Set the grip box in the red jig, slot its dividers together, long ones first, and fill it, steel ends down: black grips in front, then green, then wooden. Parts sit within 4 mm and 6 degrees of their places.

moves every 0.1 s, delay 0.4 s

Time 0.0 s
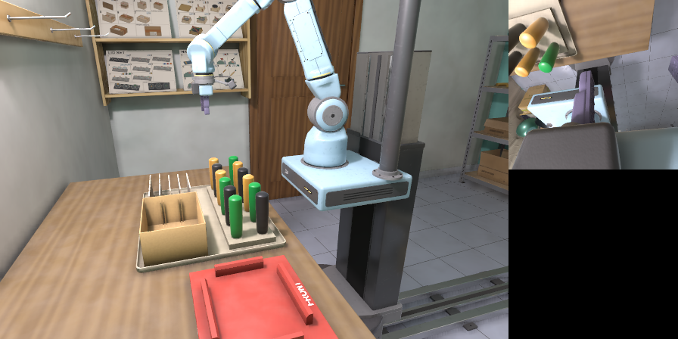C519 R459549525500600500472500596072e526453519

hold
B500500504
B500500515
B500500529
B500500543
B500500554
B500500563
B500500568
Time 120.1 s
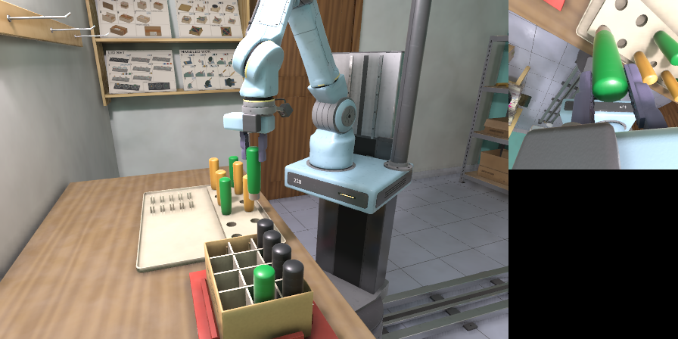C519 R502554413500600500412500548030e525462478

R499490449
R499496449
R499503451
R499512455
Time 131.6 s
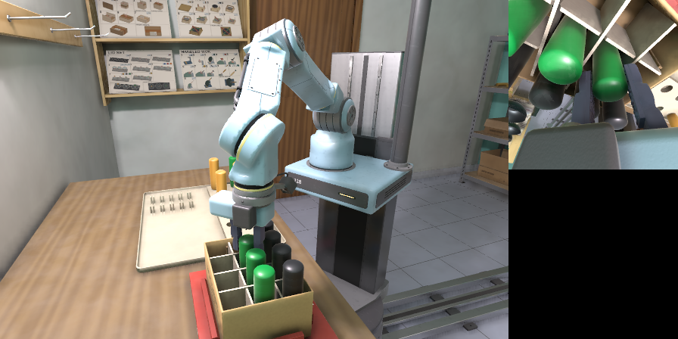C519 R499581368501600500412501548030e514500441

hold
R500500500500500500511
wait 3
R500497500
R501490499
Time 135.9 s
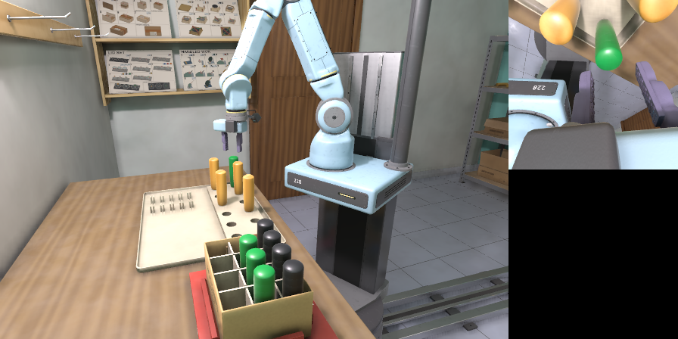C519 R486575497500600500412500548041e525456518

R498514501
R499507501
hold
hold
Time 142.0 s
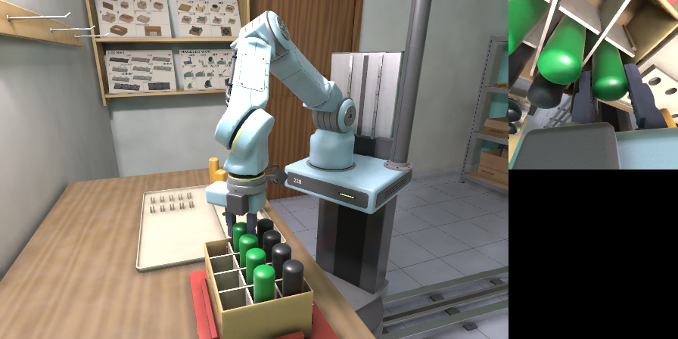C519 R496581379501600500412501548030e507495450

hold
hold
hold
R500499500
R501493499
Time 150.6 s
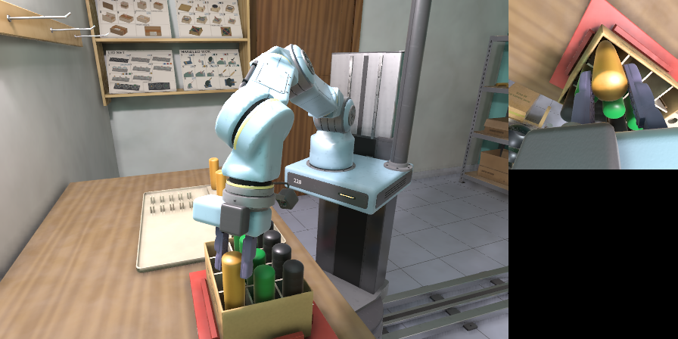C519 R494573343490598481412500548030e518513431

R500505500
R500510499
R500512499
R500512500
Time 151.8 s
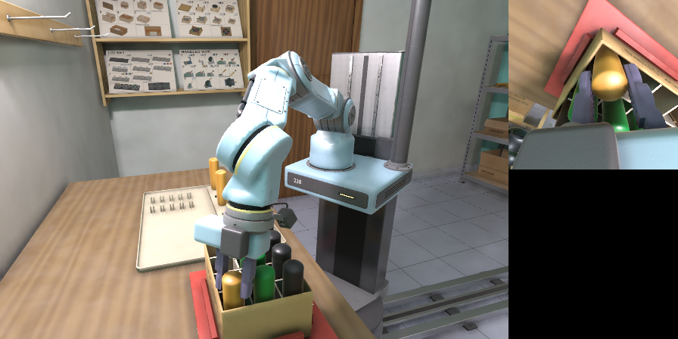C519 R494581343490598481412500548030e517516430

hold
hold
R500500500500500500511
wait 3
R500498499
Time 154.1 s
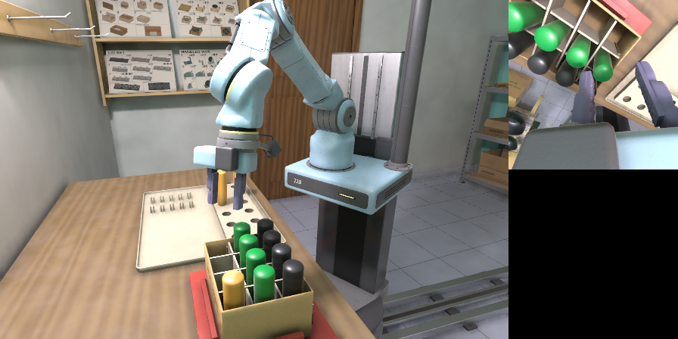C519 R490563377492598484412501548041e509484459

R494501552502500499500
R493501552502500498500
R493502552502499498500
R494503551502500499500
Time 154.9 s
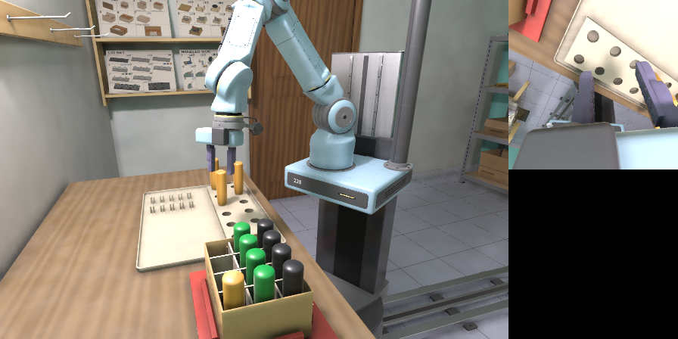C519 R484565422495599490412501548041e509468489

R495512547502500499500
R495515540
R497515525501500500500
R499513512
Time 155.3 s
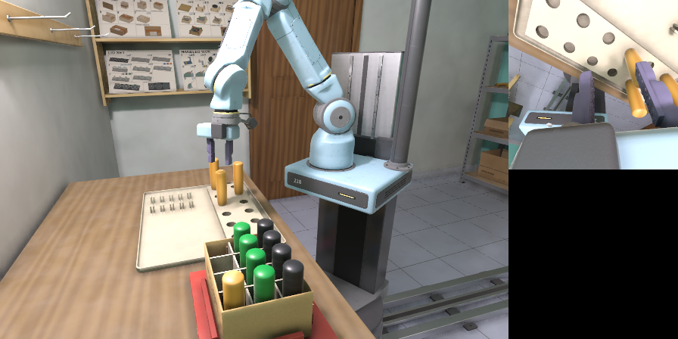C519 R481567445496600493412500548041e511463503

R500507503
hold
R500500500
hold
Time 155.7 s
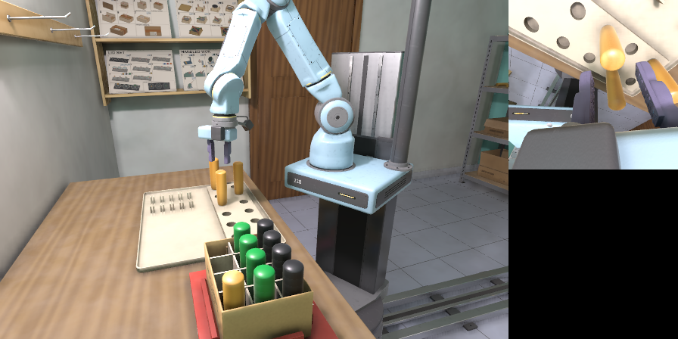C519 R479573462497600495412500548041e510463510

R500502500
R500507500
R500514500
R499520500
R498522501
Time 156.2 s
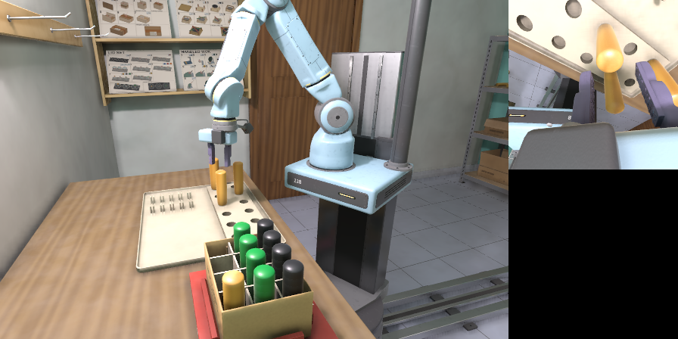C519 R479575463497600495412500548041e510463510

R498518501
R499511501
hold
hold
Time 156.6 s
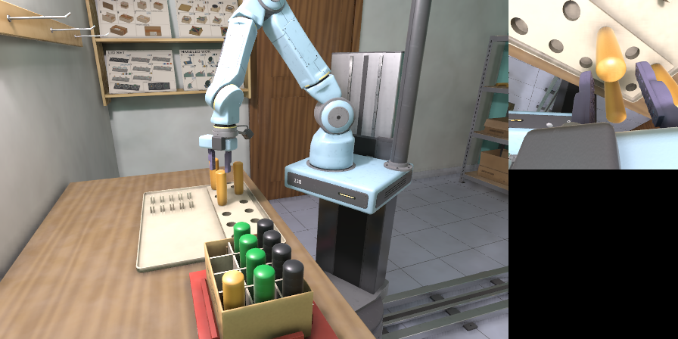C519 R479581463497600495412500548041e505467506

R500500500
hold
R500500500501500500485
R500500500
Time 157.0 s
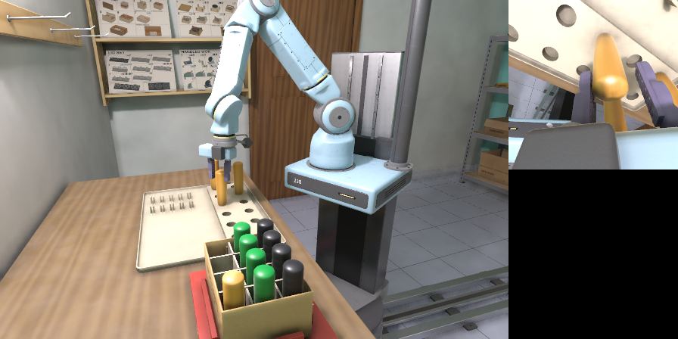C519 R478585463497600495412500548041e503468505

hold
hold
hold
hold
R500497500500500500494
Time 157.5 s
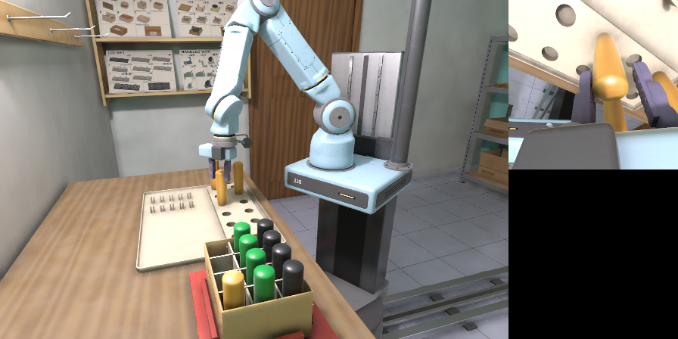C519 R478586463497600496412499548030e503468505

R500490500
R499478499e511491514
R499463497e520486518
R500457490e524484511
R503462474499500499500e517489496
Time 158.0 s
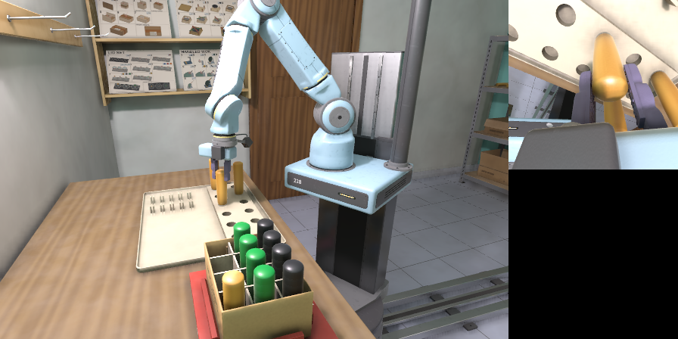C519 R478585463497600496412500548030e503468505

R504471459e507495485
R505478452e500501479
R505481449e497505475
R505484449e495507473
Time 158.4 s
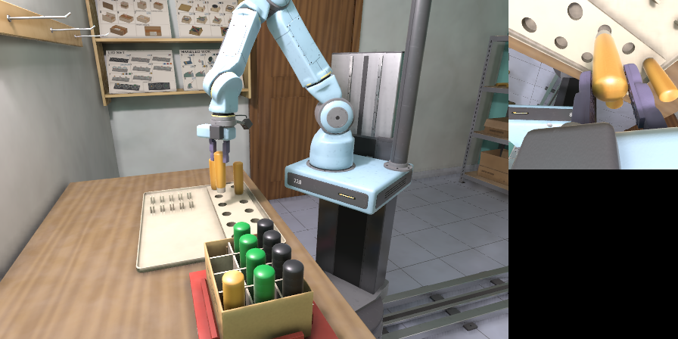C519 R478569460497600496412499548030e511463510

R506486448e493509472
R505487448
R505487449
R505487449
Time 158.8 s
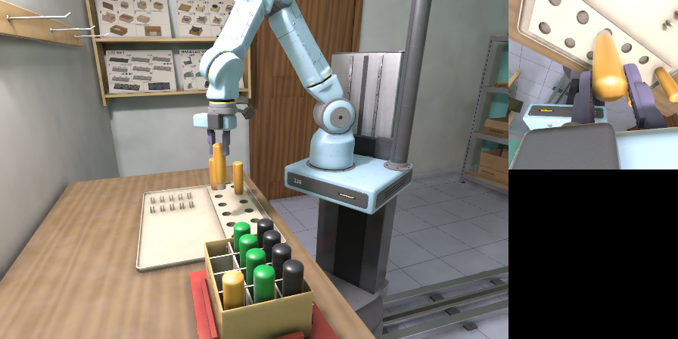C519 R481559439498600495412500548030e513462502

R506488448
R505488449
R505488449
R506488448
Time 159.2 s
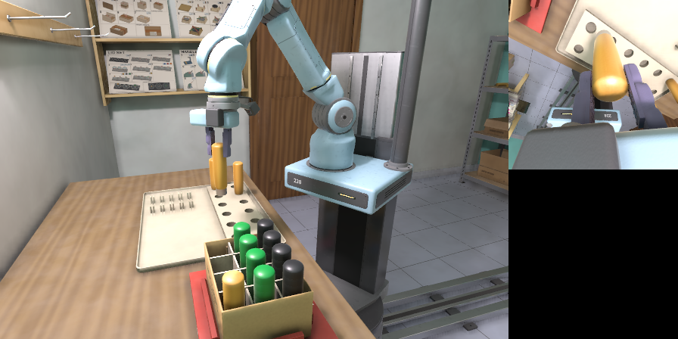C519 R484553416498600495412500548030e510467489

R506490447500500501500
R506492447e503530456
R505496449
R504502453
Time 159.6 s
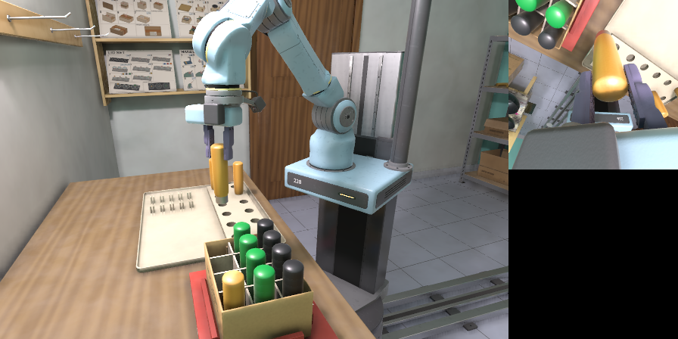C519 R486547393498600495412501548030e509474473

R505507456
R505518461
R504530467
R501530480
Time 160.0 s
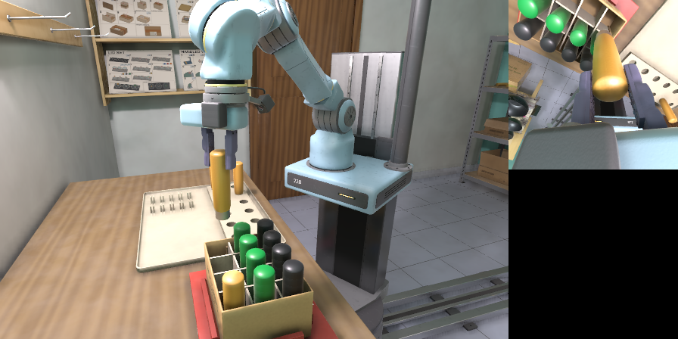C519 R489544371498600495412500548030e512487453

R500521492
R500510499
hold
hold
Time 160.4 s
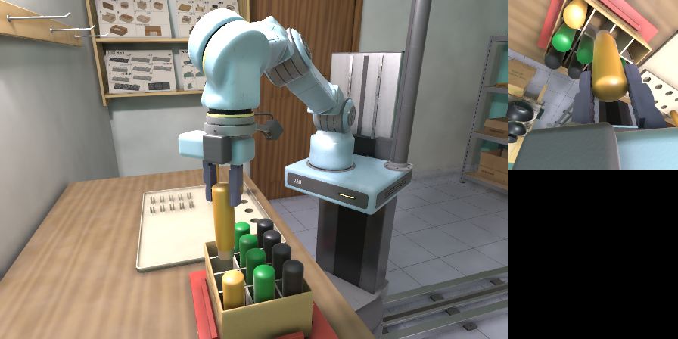C519 R491554355498600495412501548030e517505436

R499499500500499500500
hold
R500500500
R500500501
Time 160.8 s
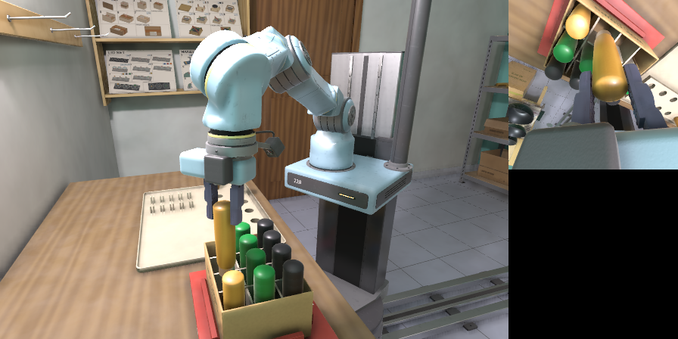C519 R491558354498600494412501548030e517508434

R501505501
R501512500501500499500
R501522500
R501530500
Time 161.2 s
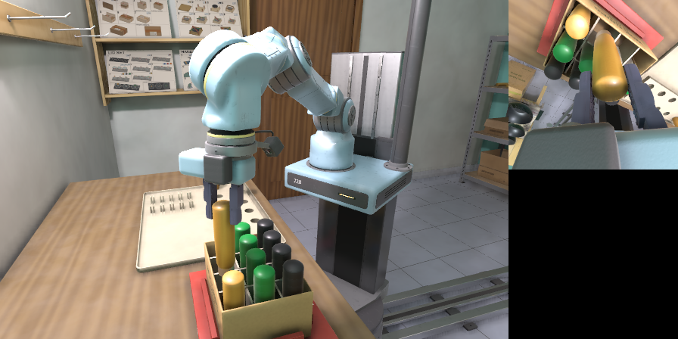C519 R491558354498600494412501548030e517509434

R500532501
R501533500
R501528500
R500520500
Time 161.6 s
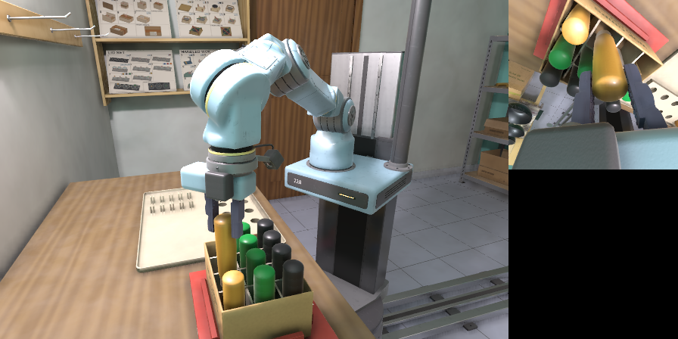C519 R491565354499600496412501547030e516510434

R499512501
R500509501e495505501
R500505500
hold
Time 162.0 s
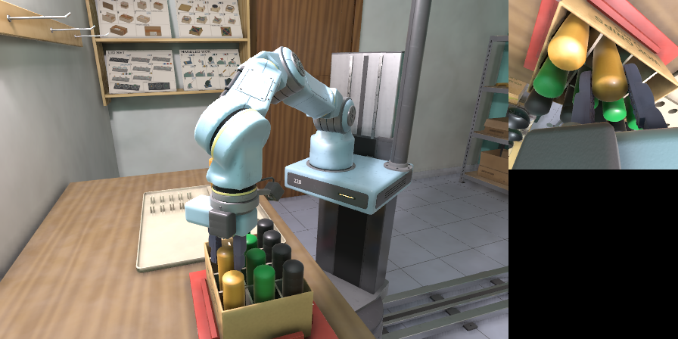C519 R492578354499600495412501547030e513514433

hold
R500500500
hold
hold
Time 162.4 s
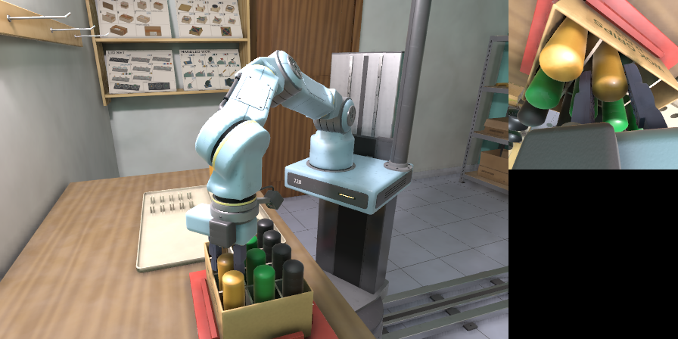C519 R491581354498600495412501548030e512516433

hold
R500500500500500500511
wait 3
R500498499
R501491499
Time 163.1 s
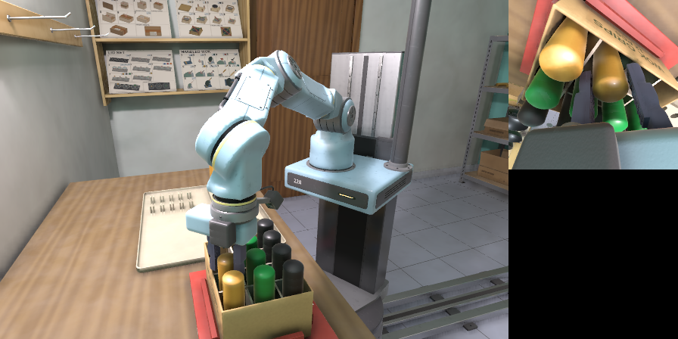C519 R491581354499600495412501548041e512516434

R502482499
R502470499
R501464504
R500469519
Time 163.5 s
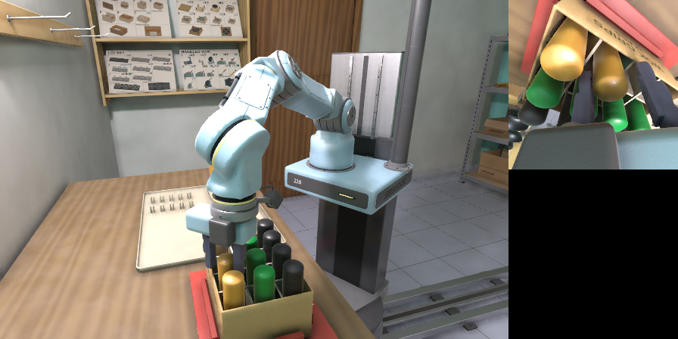C519 R491579354499600495412501548041e512515433

R499479534
R499487544501500499500
R500492548
R499496551e488465544
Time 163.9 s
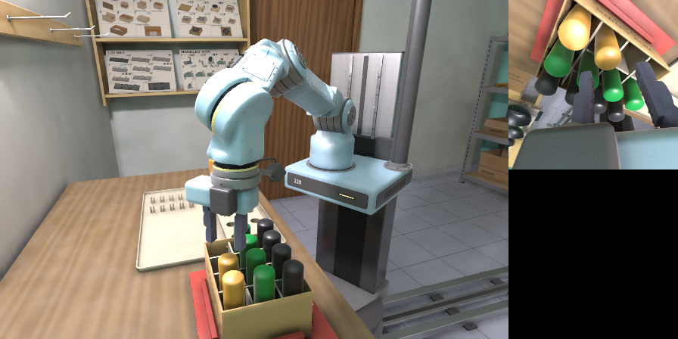C519 R492567355498600495412501547041e514510434

R500498552e490469543
R500500553
R501501554501501499500
R500501554
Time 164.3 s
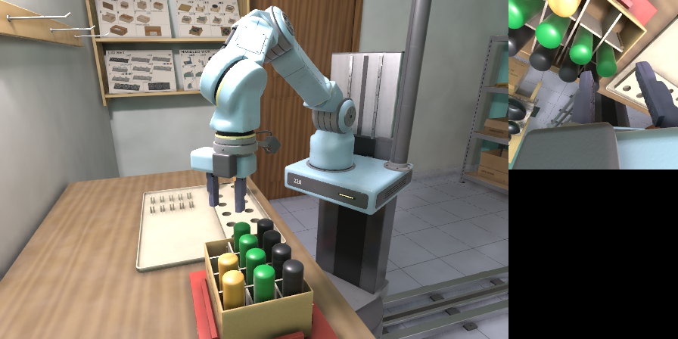C519 R492562378499600496412501548041e508489455

R500501555
R500501555
R499502555
R499502554501500499500e507483537
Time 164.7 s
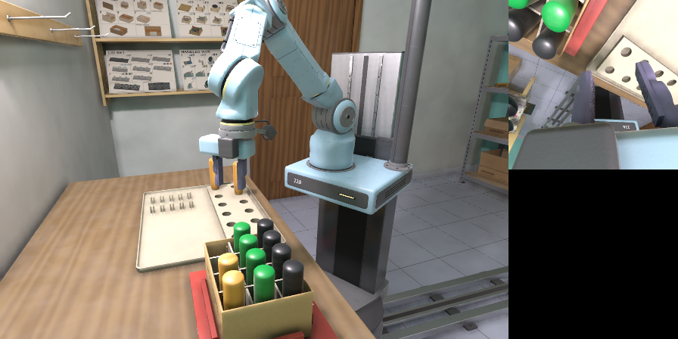C519 R492563398499600497412501548041e506479469

R500501554e509485535
R500502554501499500500e513485534
R500502554
R500502555501500500500
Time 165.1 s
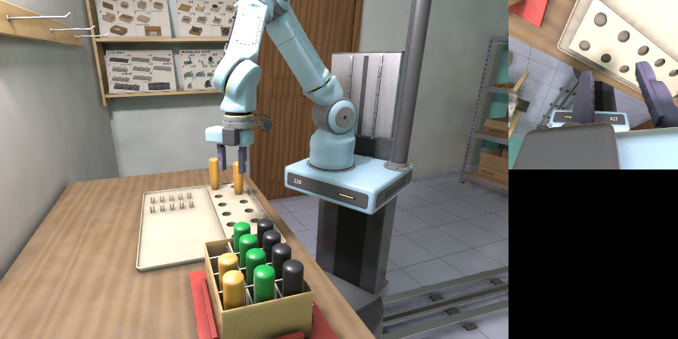C519 R491564426499600497412501548041e510467491

R500503554
R500505555
R500507554
R500511552501500500500
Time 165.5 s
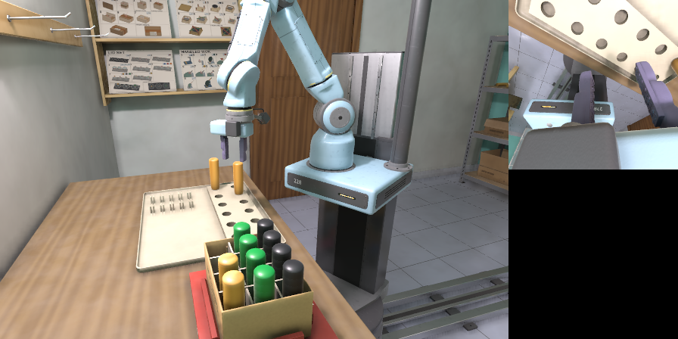C519 R491565450499600498412500548041e516460505

R500515546
R500517531
R500514515
R500508505
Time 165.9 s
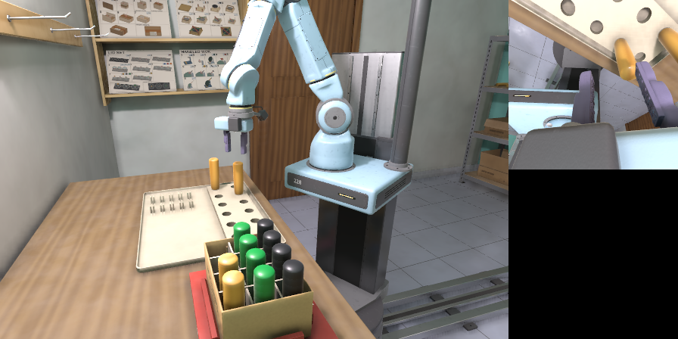C519 R490569473499600499412500548041e523457516

hold
hold
hold
hold
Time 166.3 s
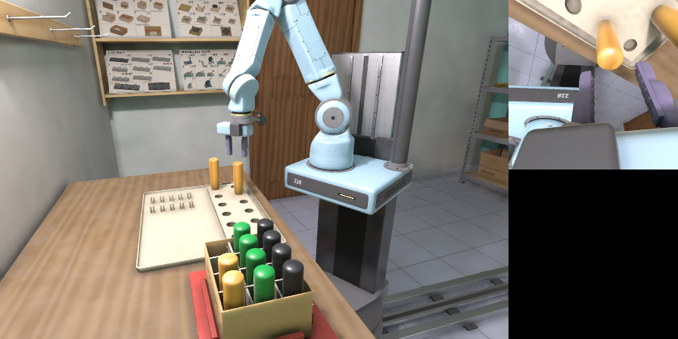C519 R490574482500600500412500548041e521458519

R500506500
R500513500
R500520500500500499500e480510497
R500523501e477512495
R499520502e482510493
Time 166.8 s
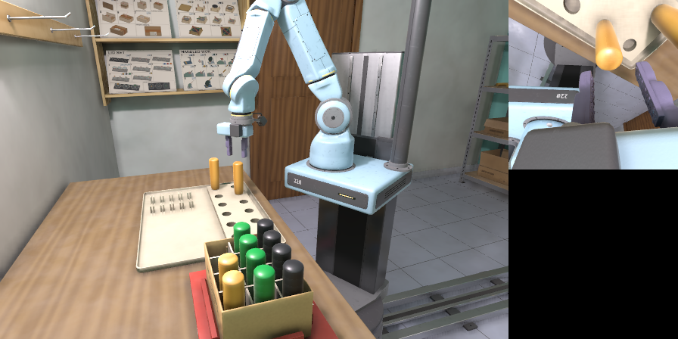C519 R490574482500600500412500548041e521458519

R499514501e488507493
R499506500e494504496
R499502500e498501498
Re500500499
